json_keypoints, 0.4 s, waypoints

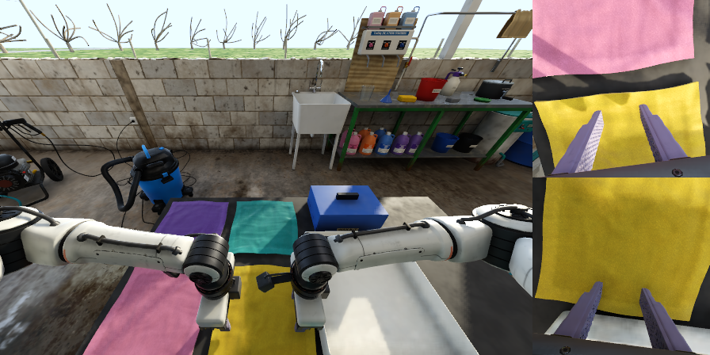R 311 -81 29, 0 -1 -100, 100 0 0, 57. L 312 99 29, 0 0 -100, 100 0 0, 55. Base. Head 0 37. Camera 157 0 572, 80 0 -61, 0 -100 0
{"right": {"points": [311.8, -80.6, 149.4, 273.0, -81.1, 29.5, 349.7, -81.5, 29.2]}, "left": {"points": [311.9, 97.9, 148.6, 349.6, 98.4, 28.7, 274.6, 98.6, 28.6]}, "base": [0.0, 0.0, 0.000], "head": [-0.001, 0.650]}

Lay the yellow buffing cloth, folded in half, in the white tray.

{"right": {"points": [307.6, -81.1, 138.6, 269.0, -81.3, 18.7, 345.8, -81.7, 18.6]}, "left": {"points": [310.3, 98.3, 137.5, 347.9, 98.6, 17.5, 272.8, 98.8, 17.5]}, "base": [-0.2, 0.0, 0.000]}
